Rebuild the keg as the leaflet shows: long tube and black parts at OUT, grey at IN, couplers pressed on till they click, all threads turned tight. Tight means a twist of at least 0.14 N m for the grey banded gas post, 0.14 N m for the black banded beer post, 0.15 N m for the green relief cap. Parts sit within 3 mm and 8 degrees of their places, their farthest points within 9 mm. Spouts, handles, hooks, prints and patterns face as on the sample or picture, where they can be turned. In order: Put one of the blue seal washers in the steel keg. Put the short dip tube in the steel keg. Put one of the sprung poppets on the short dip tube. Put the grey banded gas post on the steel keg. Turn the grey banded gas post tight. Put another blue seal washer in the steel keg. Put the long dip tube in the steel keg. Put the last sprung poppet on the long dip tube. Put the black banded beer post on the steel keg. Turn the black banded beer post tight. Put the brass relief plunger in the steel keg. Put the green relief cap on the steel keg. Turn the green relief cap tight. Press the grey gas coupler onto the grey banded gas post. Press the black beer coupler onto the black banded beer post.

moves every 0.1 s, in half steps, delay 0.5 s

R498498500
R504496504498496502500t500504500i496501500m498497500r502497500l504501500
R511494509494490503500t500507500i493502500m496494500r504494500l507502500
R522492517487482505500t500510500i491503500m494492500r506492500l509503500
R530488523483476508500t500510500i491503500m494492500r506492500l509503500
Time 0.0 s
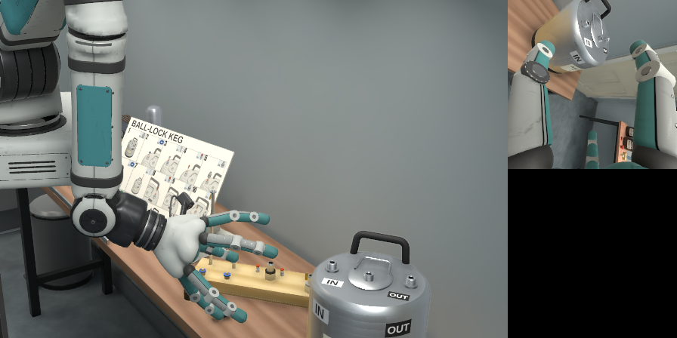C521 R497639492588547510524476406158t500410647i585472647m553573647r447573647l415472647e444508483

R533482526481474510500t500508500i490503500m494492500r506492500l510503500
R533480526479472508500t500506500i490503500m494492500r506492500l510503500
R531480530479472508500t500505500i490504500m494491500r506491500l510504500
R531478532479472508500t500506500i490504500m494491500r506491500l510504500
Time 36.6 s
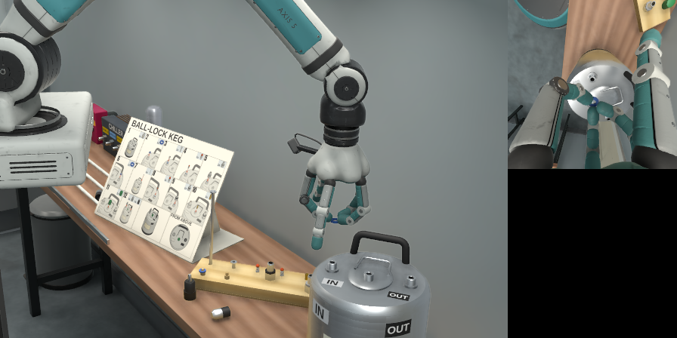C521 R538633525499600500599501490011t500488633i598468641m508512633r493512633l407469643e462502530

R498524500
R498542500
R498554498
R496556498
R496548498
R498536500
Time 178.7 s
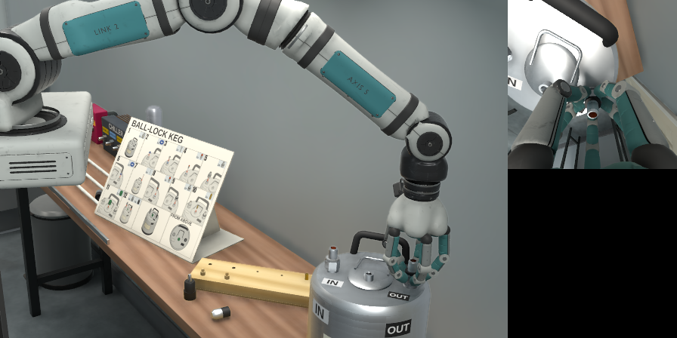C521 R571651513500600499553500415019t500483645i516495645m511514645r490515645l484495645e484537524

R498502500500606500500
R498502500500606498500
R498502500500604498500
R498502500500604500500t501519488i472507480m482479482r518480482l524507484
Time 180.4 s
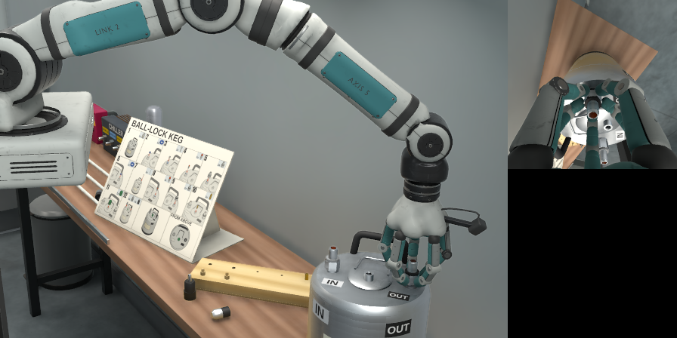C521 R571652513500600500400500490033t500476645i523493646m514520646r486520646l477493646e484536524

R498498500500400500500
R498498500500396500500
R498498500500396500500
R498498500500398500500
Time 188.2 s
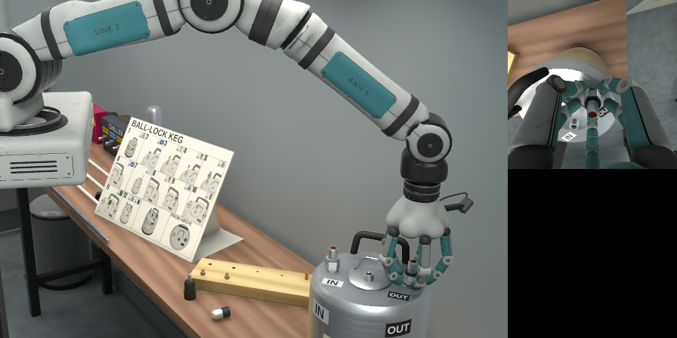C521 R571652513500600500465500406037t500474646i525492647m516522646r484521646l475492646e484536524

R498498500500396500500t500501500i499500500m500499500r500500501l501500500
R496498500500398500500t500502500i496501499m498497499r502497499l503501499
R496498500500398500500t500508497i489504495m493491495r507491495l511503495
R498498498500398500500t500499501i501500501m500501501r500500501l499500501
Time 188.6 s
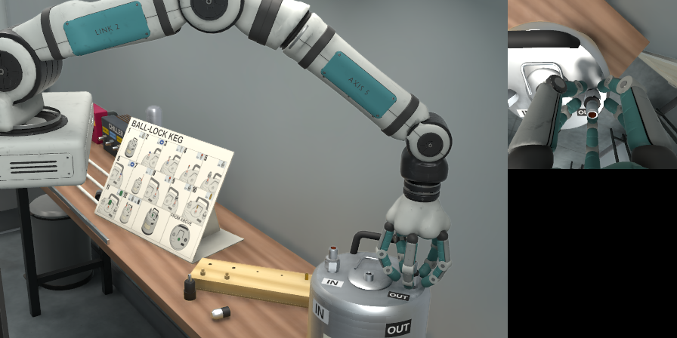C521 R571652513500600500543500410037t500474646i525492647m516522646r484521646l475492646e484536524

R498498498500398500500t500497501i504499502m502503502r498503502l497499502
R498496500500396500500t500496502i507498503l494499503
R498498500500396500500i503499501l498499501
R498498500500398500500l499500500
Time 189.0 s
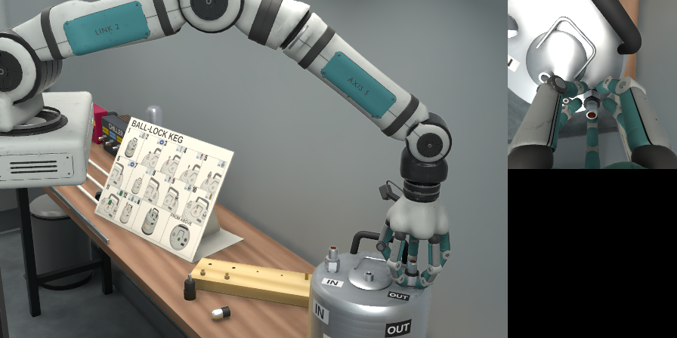C521 R571652513500600500597500477028t500478645i520493645m513517645r487518645l479493645e484536524

R498498500500398500500
R498498500500396500500
R498498500500396500500
R498498500500398500500
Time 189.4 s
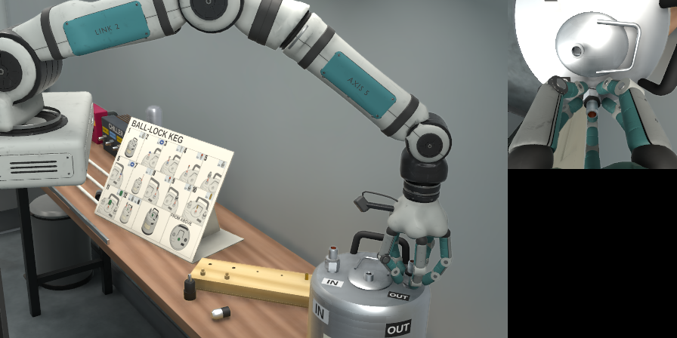C521 R571652513500600500590500545033t500475647i523493647m514520647r486520647l476492647e484536524

R498498500500398500500
R496496500500396500500
R496496500500396498500
R498498500500410498500t500503500i497501500m499498500r502498500l502501500
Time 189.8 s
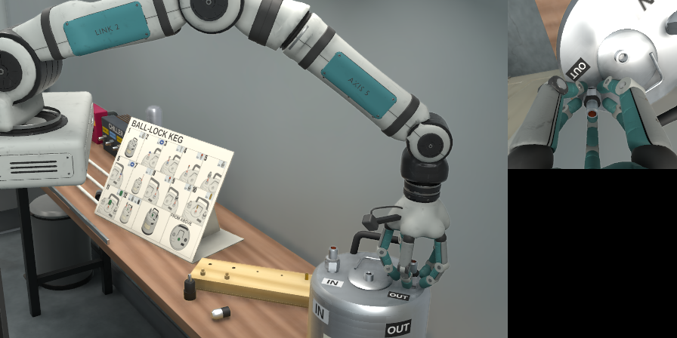C521 R571652513500600500531500595034t500475647i524492647m515520647r486520647l476492647e484537524

R498498500500448500500t500505500i495502500m497496500r503495500l505501500
Rt500505500i495502500m497496500
R498498500500498500500t500505500i494502500m497496500r503495500l505502500
R498498500500514500500i497501499m498497499r502498499
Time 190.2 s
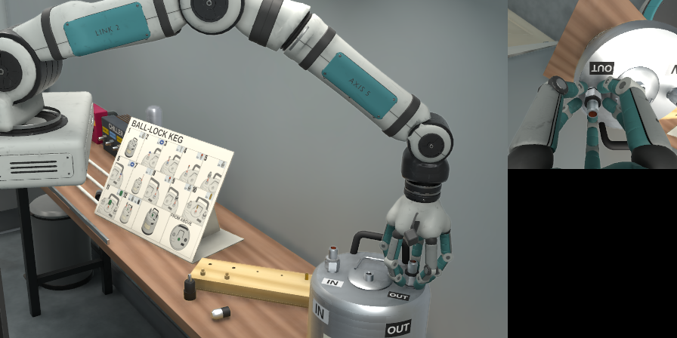C521 R571652513500600500454500589034t500475647i524492647m515520647r486520647l476492647e484536524

R498498500500554500500t500507496i489503494m494491495r506491495l510503495
R498498500500588500500t500512493i483505489m490486490r510486490l516505490
R498498500500600500500t500513491i481507487m488485488r511484488l518505488
R498498500500604500500t500516490i477509485m486481485r513481485l521506486
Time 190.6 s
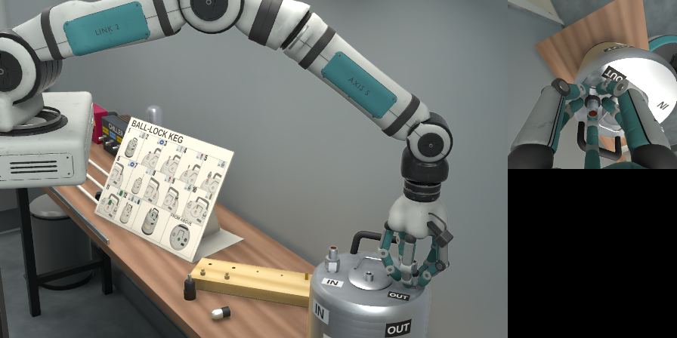C521 R571652513500600500427500569025t500480647i520494647m512517647r488516647l480493647e484536524

R498496500500604500500t500520487i473510480m484477481r516477480l526508481
R498496500500604500500i472511479m483477480r516476480l526509481
R498496502498604500500t500520487
R498496502498604500500
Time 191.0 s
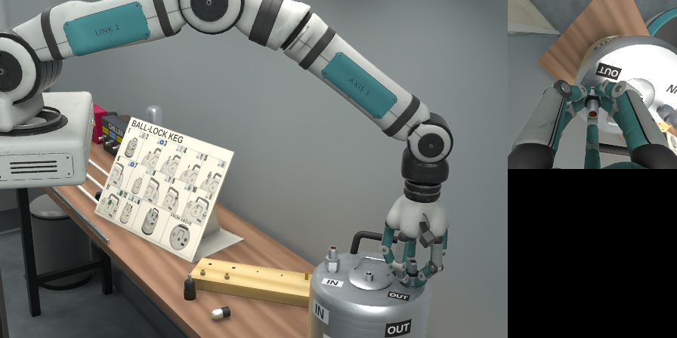C521 R571652513500600500466500594020t500482646i517494646m511515646r490514646l483495646e484537524

R498496502500604498500
R498496500500602498500
R498496500500602500500
R498494502500604500500
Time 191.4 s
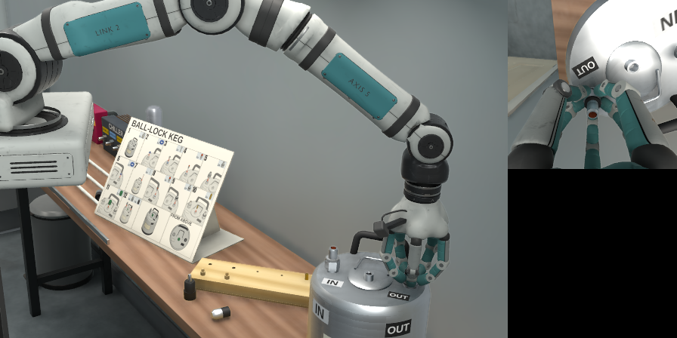C521 R571652513500600500553500585018t500483645i517494645m510514645r490514645l484494645e484537524

R498496502500604500500m485476481l526510481
R498496502500604500500
R498494502500604498500
R498496502500604498500
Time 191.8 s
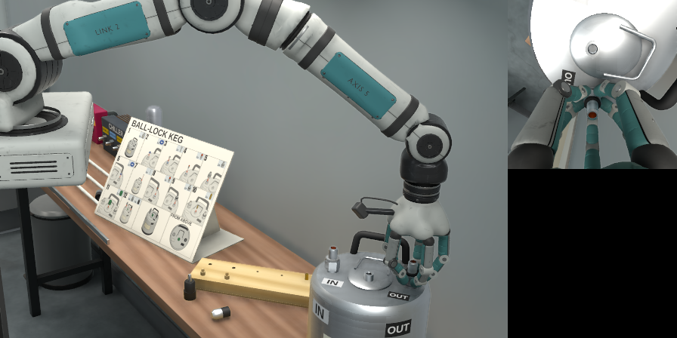C521 R571652513500600500598500522018t500483645i517494645m510514645r490514645l484494645e484536524

R498496500500604500500
R498494500500604500500
R498496502500602500500
R500496502500602498500
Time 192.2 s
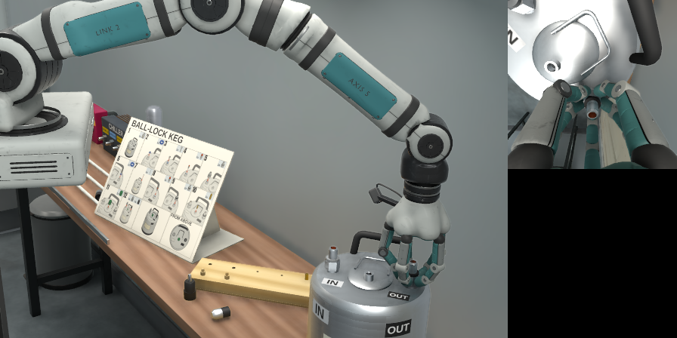C521 R571652513500600500589500454018t500483645i517494645m510514645r490514645l484494645e484536524

R498496500500604498500i473512480r515475480
R498496500500604500500
R500496500500604500500
R498496500500604500500
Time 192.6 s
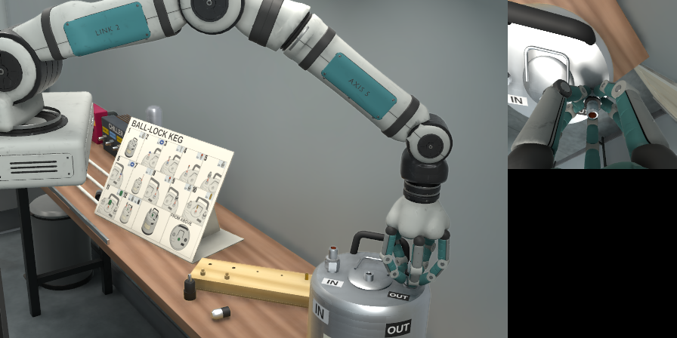C521 R571652513500600500519500402018t500483645i517494645m510514645r490514645l484495645e484537524

R498496500500604500500
R498496500500604500500
R498494500500598498500t500516490i478510484m488480485r513480484l521508485
R498494500500562498500t500506497i491504495m495492495r505492495l509503495
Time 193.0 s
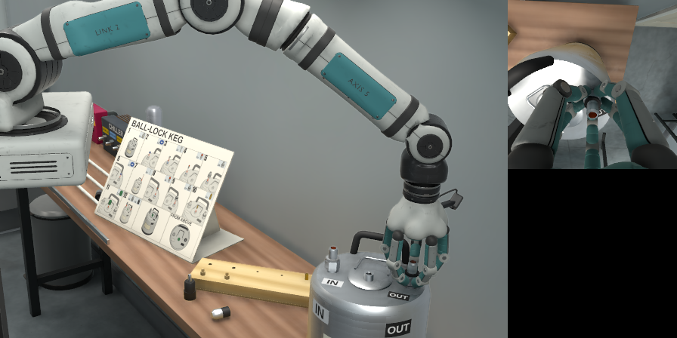C521 R571652513499600500452500412018t500483645i517494645m510514645r490514645l484495645e484537524

Rt500499500i500500501m500500501r500500501l500500501
Ri501500500m500501500r499500500l499500500
Rr500500499
Rt500500499i500500499m500500499r500500499l500500499
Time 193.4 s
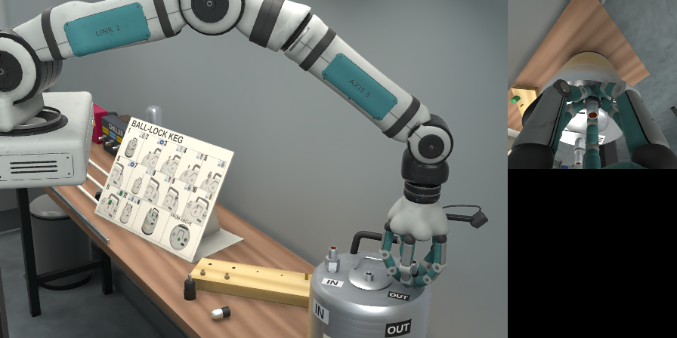C521 R571652513500600500402500482019t500483645i517494645m510514645r490514645l484495645e484537524

Rt500498499i502499499m501501499r499501499l498499499
Rt500494500i505498500m503504500r496504500l495498500
Rt500494501i505498500m504504500r496505500l495498500
R498498500500496500500l496499501
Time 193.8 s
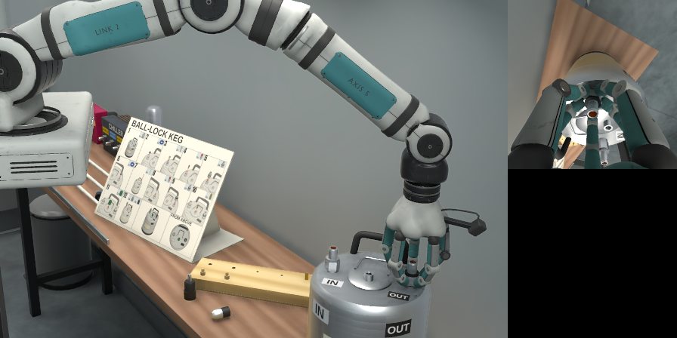C521 R571652513500600500400500491023t500481646i519494646m511517646r489516646l481494646e484536524

R498500500500460500500t500498501m502502501l497499501
R496500500500420500500i501500501
R496498500500402500500
R498496500500398500500
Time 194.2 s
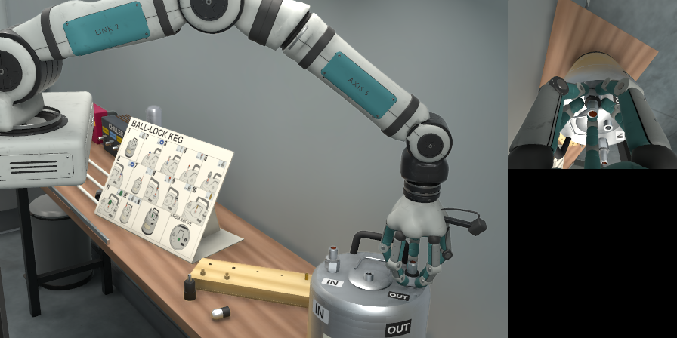C521 R571652513500600500400500491032t500476646i523492646m513519646r486519646l478493646e484536524

R498498500500396500500
R498498500500396500500
R498498500500398500500
R498498500500398500500
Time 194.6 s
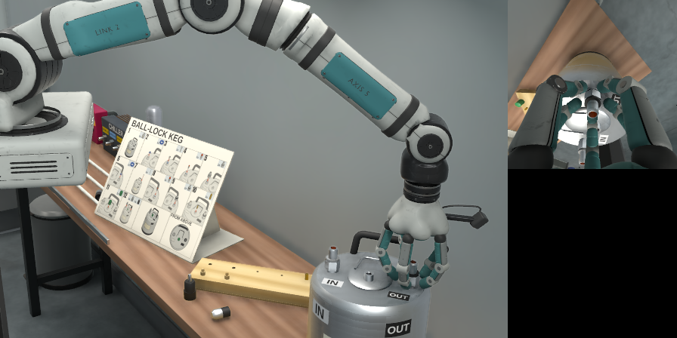C521 R571652513500600500423500436037t500474647i525492647m516522647r484521646l475492646e484536524

R498498500500396500500
R498498500500396500500
R498498500500398500500t500501500i499501500m499499500r501499501l501501500
R496496500500398500500t500503499i494502498m497495498r502497499l505502498
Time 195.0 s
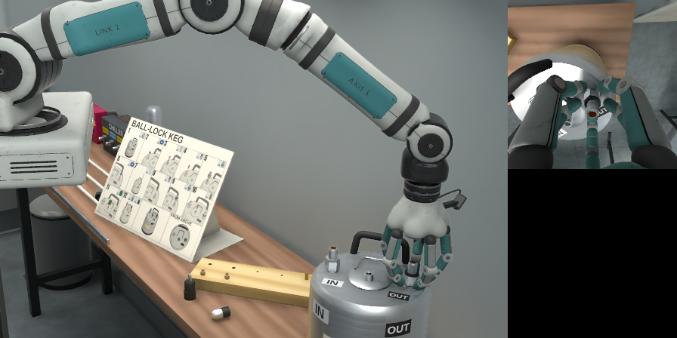C521 R571652513500600500483500402037t500474647i525492647m516522647r484521646l475492646e484537524

R496496500500396500500t500501500i499500500m499499500r501499500l501500500
R498498500500396500500
R498500500500398500500
R498498500500398500500i501500500
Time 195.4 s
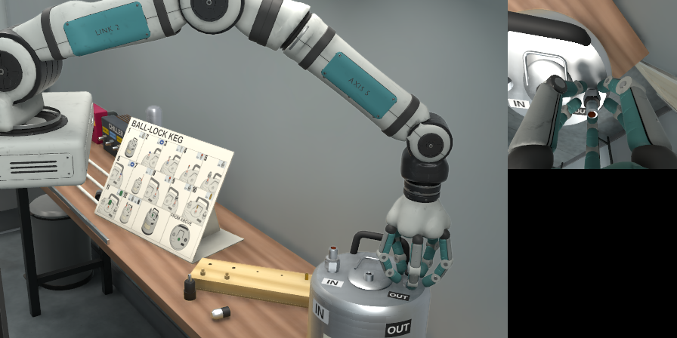C521 R571652513500600500558500419037t500474647i525492647m515521647r484521646l475492646e484537524

R498498500500396500500
R498498500500396500500
R498498500500398500500
R498496500500398500500
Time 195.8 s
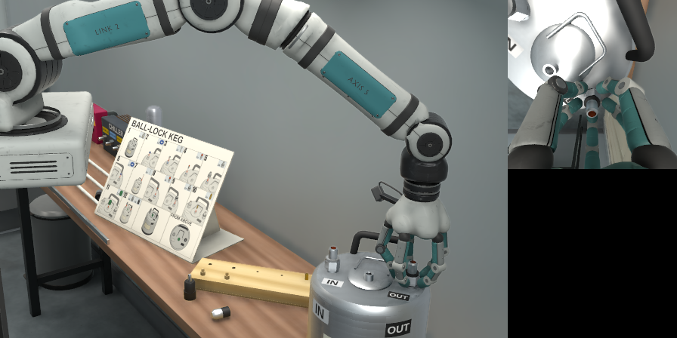C521 R571652513500600500600500494033t500475646i523492647m514520647r486520646l476492646e484536524

R498498498500398500500
R498498498500396500500
R496498500500396500500
R498498500500398500500
